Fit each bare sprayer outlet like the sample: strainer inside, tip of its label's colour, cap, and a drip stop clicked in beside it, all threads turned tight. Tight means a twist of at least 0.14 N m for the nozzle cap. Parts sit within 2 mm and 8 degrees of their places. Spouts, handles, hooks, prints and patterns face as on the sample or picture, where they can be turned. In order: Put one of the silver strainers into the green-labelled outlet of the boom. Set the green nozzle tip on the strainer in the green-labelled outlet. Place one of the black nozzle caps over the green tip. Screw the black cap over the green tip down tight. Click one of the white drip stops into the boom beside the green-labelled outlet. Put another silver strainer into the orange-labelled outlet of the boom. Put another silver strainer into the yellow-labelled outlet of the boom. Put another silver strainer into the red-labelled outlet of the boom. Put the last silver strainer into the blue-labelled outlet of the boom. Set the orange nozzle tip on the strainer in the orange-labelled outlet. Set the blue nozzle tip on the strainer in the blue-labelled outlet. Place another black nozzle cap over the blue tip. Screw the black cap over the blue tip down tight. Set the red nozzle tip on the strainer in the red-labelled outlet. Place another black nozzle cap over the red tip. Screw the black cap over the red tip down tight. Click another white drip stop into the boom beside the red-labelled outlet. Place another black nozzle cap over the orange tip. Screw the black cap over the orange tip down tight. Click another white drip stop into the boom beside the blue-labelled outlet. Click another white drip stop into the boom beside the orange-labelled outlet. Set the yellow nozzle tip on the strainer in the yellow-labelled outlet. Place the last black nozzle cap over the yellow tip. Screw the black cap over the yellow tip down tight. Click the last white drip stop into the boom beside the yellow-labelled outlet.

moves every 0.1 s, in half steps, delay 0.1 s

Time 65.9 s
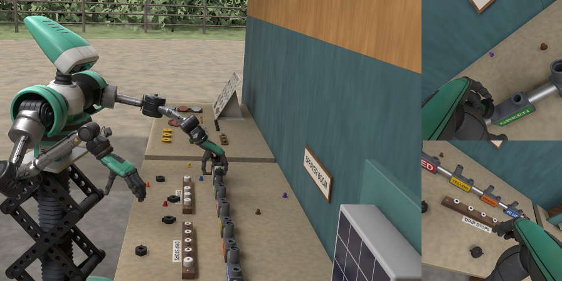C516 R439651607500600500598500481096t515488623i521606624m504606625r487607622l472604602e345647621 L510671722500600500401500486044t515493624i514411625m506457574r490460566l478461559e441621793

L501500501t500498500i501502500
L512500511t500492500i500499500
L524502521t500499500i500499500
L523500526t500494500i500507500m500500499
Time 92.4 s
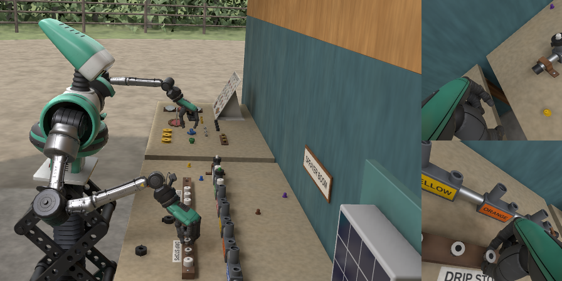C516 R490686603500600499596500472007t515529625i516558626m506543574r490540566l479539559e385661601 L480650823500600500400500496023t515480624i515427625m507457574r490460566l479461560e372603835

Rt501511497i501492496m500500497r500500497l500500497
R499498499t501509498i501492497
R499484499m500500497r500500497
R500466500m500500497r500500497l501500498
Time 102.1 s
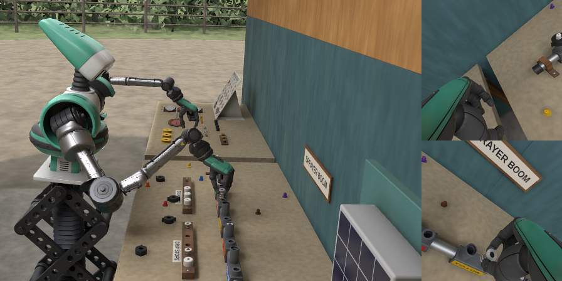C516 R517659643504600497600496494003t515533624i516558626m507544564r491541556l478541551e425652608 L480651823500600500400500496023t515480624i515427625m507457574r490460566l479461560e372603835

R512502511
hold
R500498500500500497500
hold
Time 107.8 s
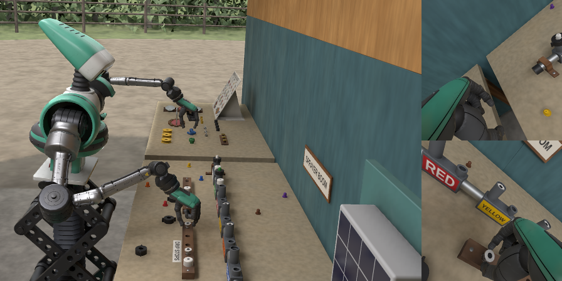C516 R488686633500600500600500501011t515528624i515565626m507543574r490540566l478539560e389655596 L480650823500600500400500496023t515480624i515427625m507457574r490460566l479461560e372603835

Rt500504500i500494500
R500500500t500504500i500498500
Rt500504500
Rt500502500
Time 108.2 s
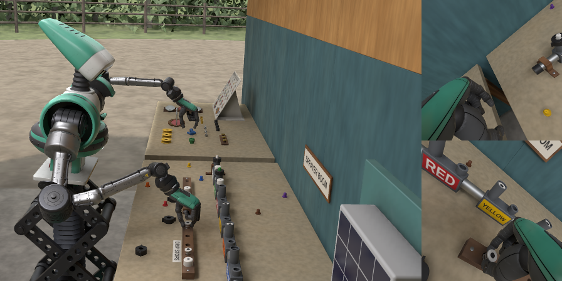C516 R488686633500600500600500501005t515532624i516560626m507543574r490540566l478539560e389655596 L480651823500600500400500496023t515480624i515427625m507457574r490460566l479461560e372603835

Rt500503499i501493498r500500499l500501499
Rt501507498i502489497m500500497r500500497l501500497
Ri502489497
Rt501508497m500500497r500500497l501501497
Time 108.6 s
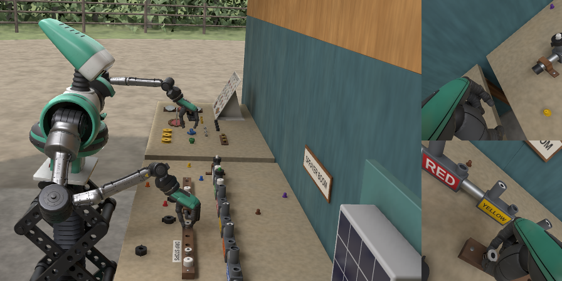C516 R488686633500600500600500501002t515533624i516557625m507543572r490540565l479539558e389655596 L480651823500600500400500496023t515480624i515427625m507457574r490460566l479461560e372603835

R500496500t501506498i501494498m500500497r500500497l501501497
R499484499t500504499i500496499m500500497
R499468501m500500497r500501497l500500498
R505444512500498500500
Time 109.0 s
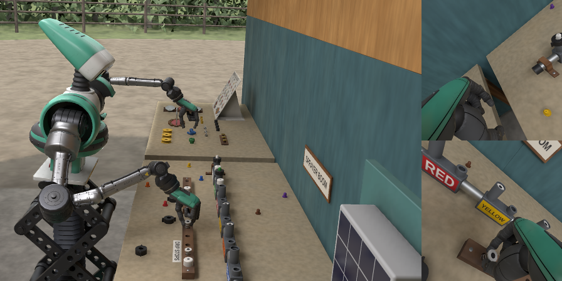C516 R488684632500600500600500501003t515533624i516558626m507544569r490540561l479540555e389655596 L480651823500600500400500496023t515480624i515427625m507457574r490460566l479461560e372603835

R516426527499496499500r500501499
R530422551499494499500
R541430571499494499500
R548444585497494497500
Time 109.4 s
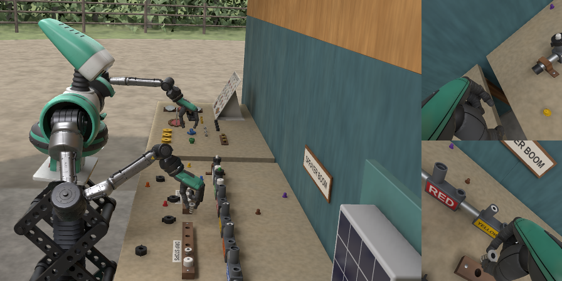C516 R492672638501600499600499503003t515532624i516558626m507544568r490541560l479540554e399653596 L480650823500600500400500496023t515480624i515427625m507457574r490460566l479461560e372603835

R551456593497494497500
R552466597497492497500
R554472599497492497500
R557480599497492497500
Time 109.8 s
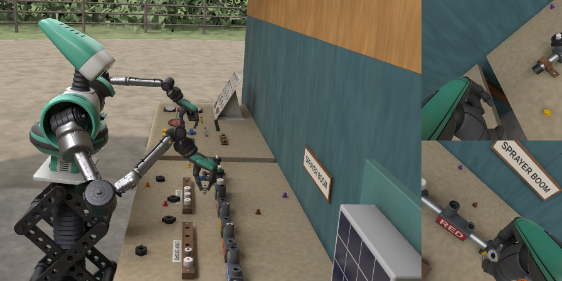C516 R504662660502600496600498509003t515532624i516558626m507544568r490541560l479540554e421654607 L480651823500600500400500496023t515480624i515427625m507457574r490460566l479461560e372603835

R555486597498494496500t501506499
R549494589498494496500t501507498i501494498l500501500
R541498574498494496500i501493498m500501499r500501499l500501499
R530502553498494496500t501508498m500501498r500501498
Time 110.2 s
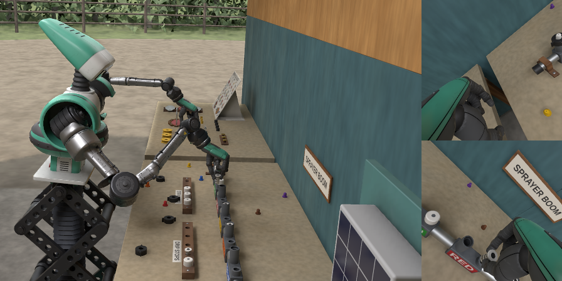C516 R515659679503600494599497514002t515533624i516558626m507544568r490541560l479540554e436653623 L480651823500600500400500496023t515480624i515427625m507457574r490460566l479461560e372603835

R520504534i501492497m500500497l500501498
R509504516500498497500t501507498i501493498m500500497r499501498
Rt501504499i501496499m500500499
Rm500500501r500500501l501499501
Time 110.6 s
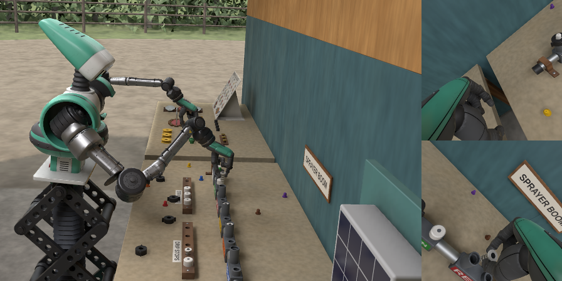C516 R518660686505600493599496516003t515533624i516557626m507544564r490543558l478541552e441652629 L480651823500600500400500496023t515480624i515427625m507457574r490460566l479461560e372603835

Rm500500503r500499502l501499502
hold
R500502503
R500506506499500499500
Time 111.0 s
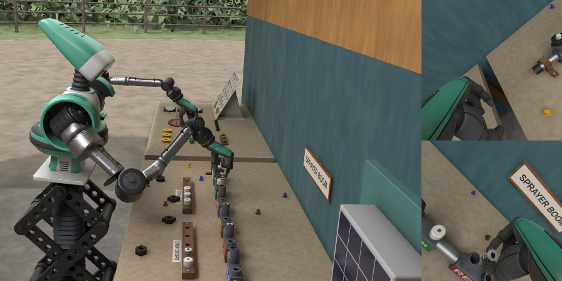C516 R518660686506600493599495516003t516533624i516558626m507544567r490542559l479540554e440652629 L480651823500600500400500496023t515480624i515427625m507457574r490460566l479461560e372603835

R500510506
R502510504500500497500
R500510503500500497500
R500510503
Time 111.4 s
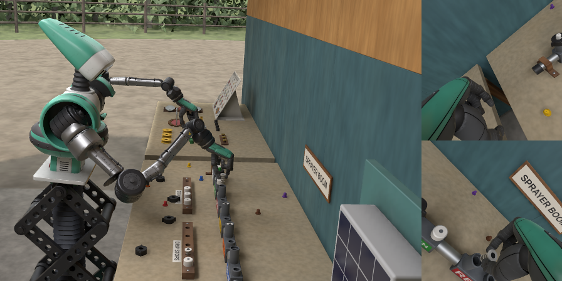C516 R519662687507599493599494516003t516533624i516558626m507544567r490542560l479540554e440652630 L480651823500600500400500496023t515480624i515427625m507457574r490460566l479461560e372603835

R500510503
R500510503
R500510500
R499510499
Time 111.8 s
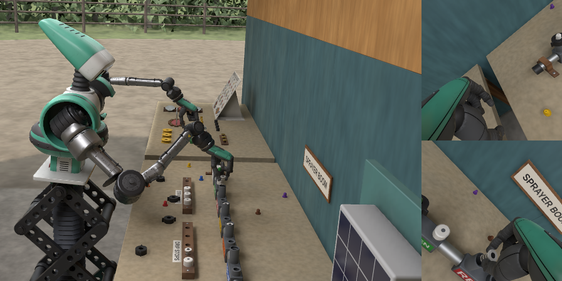C516 R519664687507599493598494516003t516533624i516558626m507544567r490542560l479540554e439653630 L480651823500600500400500496023t515480624i515427625m507457574r490460566l479461560e372603835

R499510499
R500510500
R500510500
R500510500
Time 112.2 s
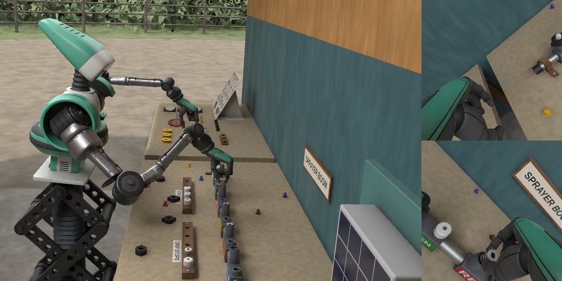C516 R519667687507599493599494516003t516533624i516558626m507544567r490542560l479540554e438654630 L480650823500600500400500496023t515480624i515427625m507457574r490460566l479461560e372603835

R500510500
R500508500
R500506500
hold
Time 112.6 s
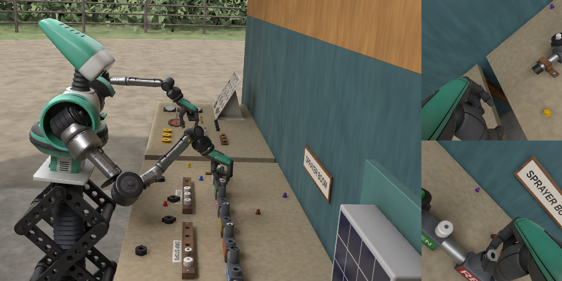C516 R519669687507599493598494516003t516533624i516558626m507544567r490542560l479540554e438655629 L480651823500600500400500496023t515480624i515427625m507457574r490460566l479461560e372603835

hold
R499498499t500503499i500496499r500500501l500500501
Rt500501500i500499500
R500498500t500499500i500501500r500500499l500500499
R500496500t500499500i500501500r500500499l500500499
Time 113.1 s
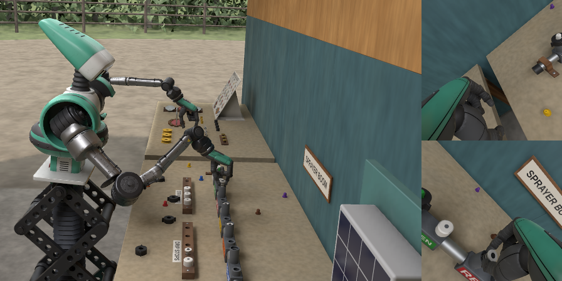C516 R519669687507599493598494516004t515532624i516558626m507544567r490542560l478540555e438655629 L480651823500600500400500496023t515480624i515427625m507457574r490460566l479461560e372603835

Rt500498500i500502500
R500496500t500498500i500503500
Rt500495500i499506500m500500501r500500501l501500501
R500496497t500499500i499503500m500499503r500499503l500500502
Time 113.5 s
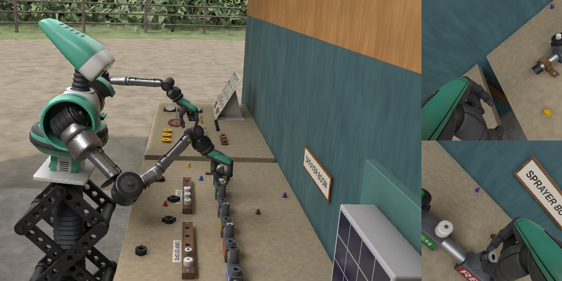C516 R519668687507599493598494516007t515530624i516560626m507544567r490542559l478540554e438655629 L480651823500600500400500496023t515480624i515427625m507457574r490460566l479461560e372603835

R498490490500504500500t500494500i499507500m500498504r500498503
R493484478500506500500t500495500i500506499m499499504r500498503
R486484453500508500500t500496500r500499503l500500502
R479488428501512501500m500500502r500501503
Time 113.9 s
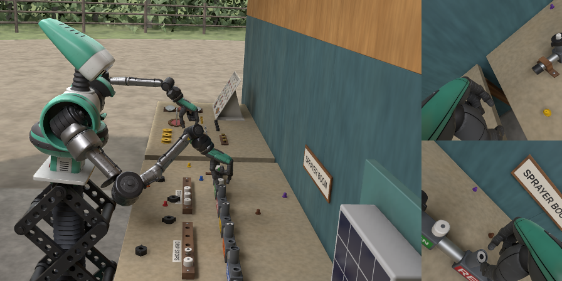C516 R518666685507599492599494514014t515525624i515567626m507543571r490540562l478540556e438654628 L480651823500600500400500496023t515480624i515427625m507457574r490460566l479461560e372603835

R472492408503514503500m500500502r500500502
R470496398503514503500r500500502l501500502
R468502394501516501500m500501501r500500501
R468504394501518501500
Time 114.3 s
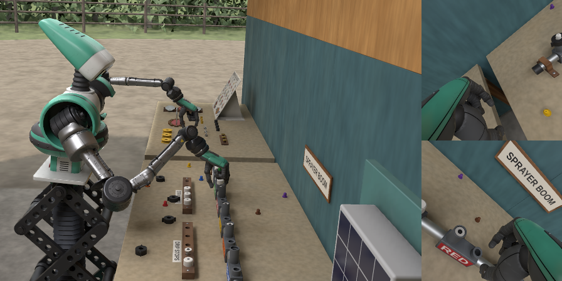C516 R513665667506600494600494505017t515524624i516570625m506543574r490540565l478540558e430655617 L480651823500600500400500496023t515480624i515427625m507457574r490460566l479461560e372603835

R468506394503518503500l500499501
R468506394503518503500
R468508394503518503500
R468512394503518503500e433476446
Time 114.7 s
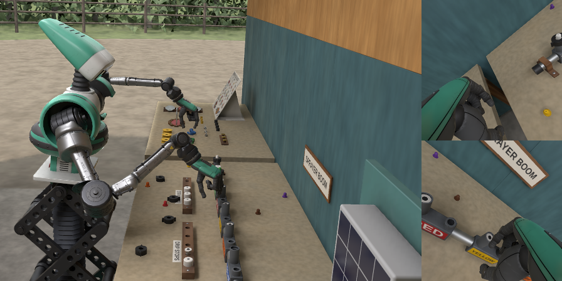C516 R506666645504600495600495492018t515524624i516570625m507544574r490540566l478539559e417654604 L480651823500600500400500496023t515480624i515427625m507457574r490460566l479461560e372603835

R470514396503520503500
R470514396503520503500
R470516396503518503500
R470520396501518501500
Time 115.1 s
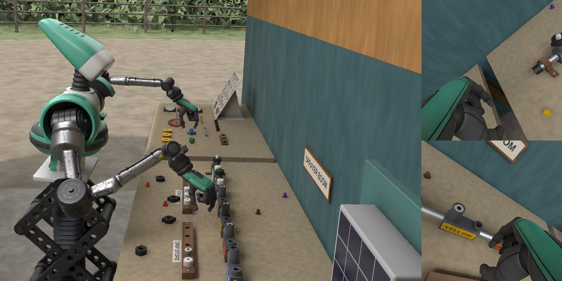C516 R500668623503600497597497478018t515524624i516570625m507544574r490540566l478539559e403649593 L480650823500600500400500496023t515480624i515427625m507457574r490460566l479461560e372603835

R470522396501518501500
R470524398501516501500
R473526409500514503500
R479526425500514503500
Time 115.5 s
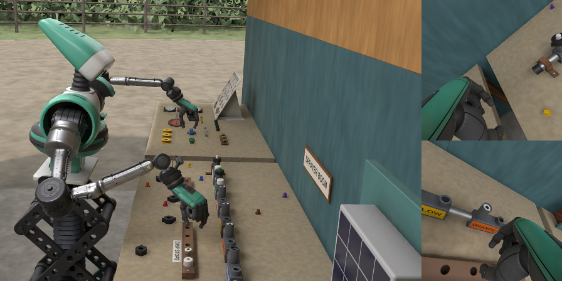C516 R493673601502600499594498466018t515524624i516570625m507544574r490540566l478539559e390648591 L480650823500600500400500496023t515480624i515427625m507457574r490460566l479461560e372603835

R487520446501512501500
R489516464501510501500
R495508482
hold
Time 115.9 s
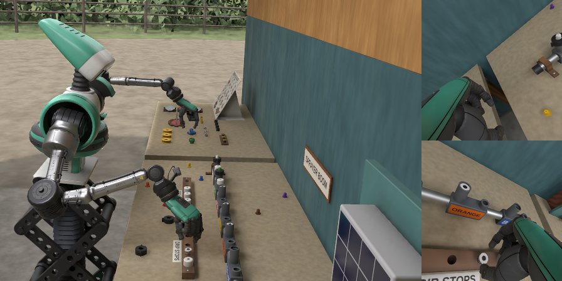C516 R490677589500600501591500458018t515524624i516570625m507544574r490540566l478539559e385650592 L480650823500600500400500496023t515480624i515427625m507457574r490460566l479461560e372603835

hold
R499500501
hold
R500502500
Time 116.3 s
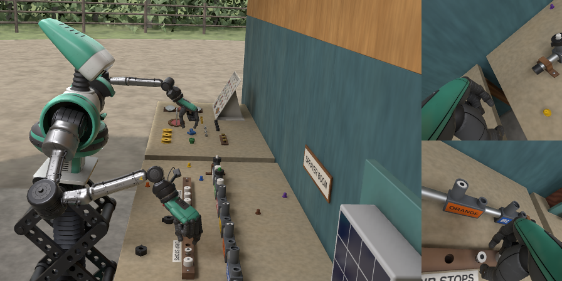C516 R489678588500600500591500458018t515524624i516570625m507544574r490540566l478539559e385650592 L480651823500600500400500496023t515480624i515427625m507457574r490460566l479461560e372603835

R503512500
R504524498
R504530498
R503532500t500503500i500499500
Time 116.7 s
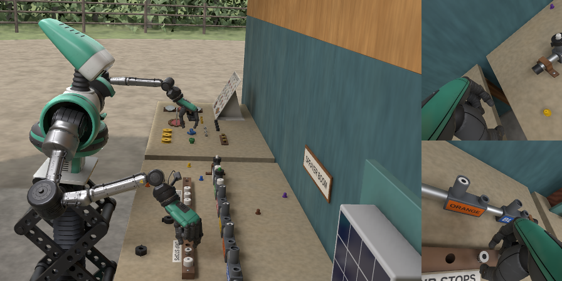C516 R490681588500600500591500458018t515524624i516570625m507544574r490540566l478539559e385651592 L480651823500600500400500496023t515480624i515427625m507457574r490460566l479461560e372603835

R503528500t500505500i500497500
R500520500t500505500
R500510500t500505500i500497500
Rt500504500i500497500
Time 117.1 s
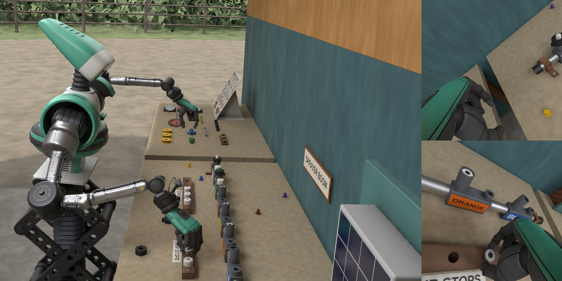C516 R490686588500600500591500458012t515528624i516567625m507544574r490540566l478539559e384652593 L480650823500600500400500496023t515480624i515427625m507457574r490460566l479461560e372603835

Rt500504500i500497500
Rt500504500i500497500
Rt500504500i500496500
Rt500505500
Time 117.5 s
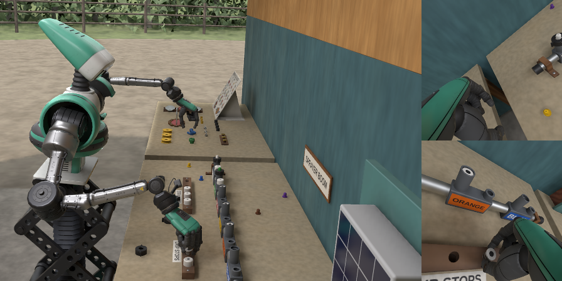C516 R490686588500600500591500458006t515533625i516564625m507544574r490540566l478539559e384652593 L480650823500600500400500496023t515480624i515427625m507457574r490460566l479461560e372603835

Rt500505500i500496500
Rt500505500i500496500
Rt500503499i500497499
Rt500507497i501493498m500500498r500500498l501500498 L500500500
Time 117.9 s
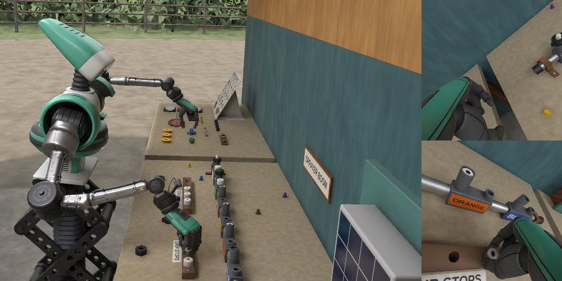C516 R490686588500600500591500458002t515535625i515562626m507544574r490540566l478539559e384652593 L480650823500600500400500496023t515480624i515427625m507457574r490460566l479461560e372603835

R500498500t500508496i501492497m500500497r500500497
R500488500t500510497i501491498l501501497
R500472500t501509498m500500497r500500497
R504448496m500500497r500500497l501500498
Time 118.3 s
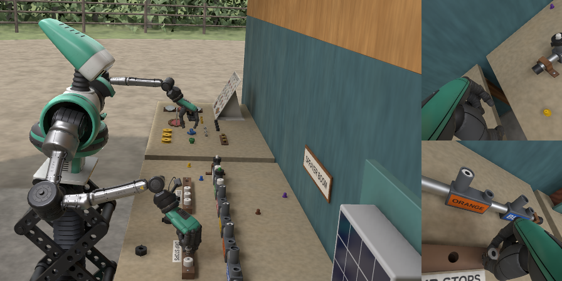C516 R490685588500600500591500458001t515537624i515561625m507544571r490540563l479540557e384652593 L480651823500600500400500496023t515480624i515427625m507457574r490460566l479461560e372603835

R512430489497502500500m500500497l500500498
R531422480m500500497r500500497l500500498
R549424469496502499500
R566434459496502499500m500500497r500501497l500501498
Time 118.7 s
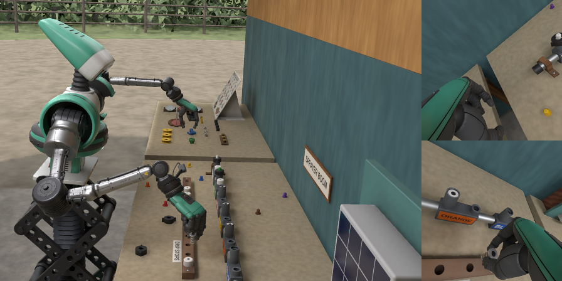C516 R495670585500600499590499457001t515537625i515561626m507544568r490540560l479540554e389648590 L480651823500600500400500496023t515480624i515427625m507457574r490460566l479461560e372603835

R574448453496504499500
R579460447496504499500m500500497r500501498l500501498
R580472446496502499500
R575484452494502498500m500501498r500501498l500501498
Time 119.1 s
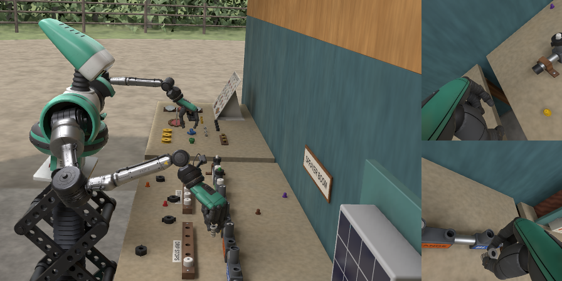C516 R510660574500600496589498454001t515537625i515561626m507544565r490541558l478541552e405638587 L480651823500600500400500496023t515480624i515427625m507457574r490460566l479461560e372603835

R563496462494502498500
R547504475
R530506484497502497500m500500499r499502499
R515504492
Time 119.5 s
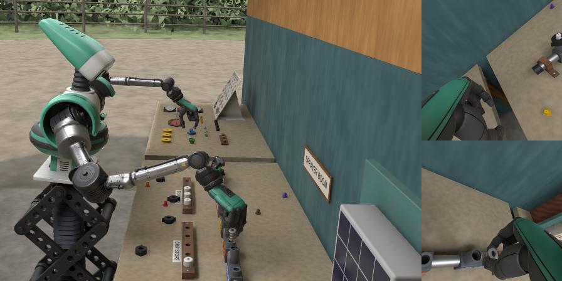C516 R522659567500600494588497453001t515537625i515561626m507545563r490542556l478542551e419636592 L480651823500600500400500496023t515480624i515427625m507457574r490460566l479461560e372603835

hold
R500500500499500499500
hold
hold
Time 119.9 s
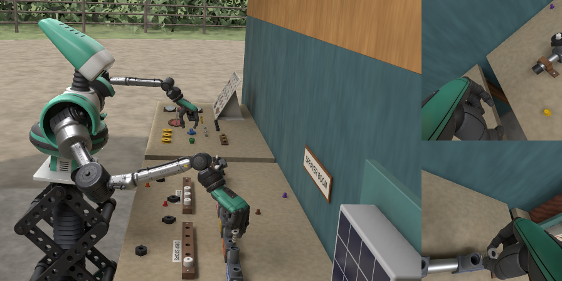C516 R523660566501600493588496453001t515537625i515561626m507545563r490543556l478542551e420636593 L480651823500600500400500496023t515480624i515427625m507457574r490460566l479461560e372603835

R500504503497500500500
R502508504496500499500
R500512506
R500510506499500499500
